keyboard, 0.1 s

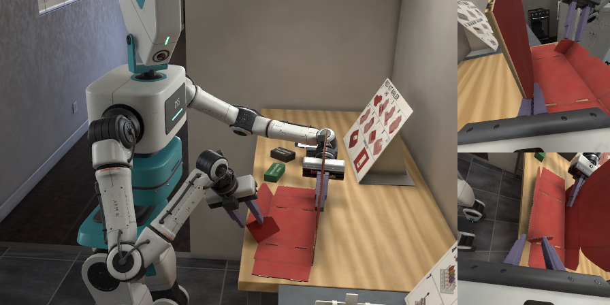R 65 754 1344, 39 82 43, 92 -34 -19, 43. L 279 794 1503, -18 50 -85, -98 0 21, 3. Base. Camera 830, 0 38 92, 100 -1 0

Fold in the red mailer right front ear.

L> x3
